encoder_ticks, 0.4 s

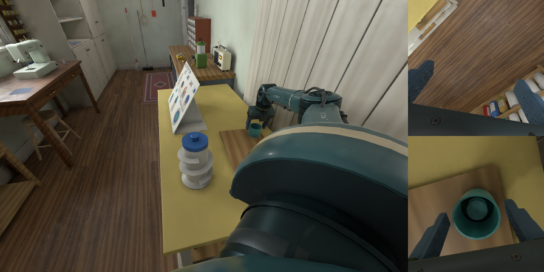R joints 43 81 -58 42 -84 65 2, 332 -769 861, 13 -13 -98, -69 -72 0, 76. L joints 157 8 -130 64 -24 105 -140, 409 81 1344, 0 0 -100, 0 100 0, 110. Torso joints 404. Base. Head -50 38. Camera 85 -66 1345, 51 -60 -62, -76 -64 0
2538,2969,1390,2523,1091,2788,2070,76,3829,2142,571,2779,1777,3241,457,110,404,0,0,2048,1481,2480

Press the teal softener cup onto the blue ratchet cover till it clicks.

2525,2950,1387,2500,1099,2769,2059,76,3829,2143,571,2779,1777,3241,457,110,404,0,0,2048,1482,2480
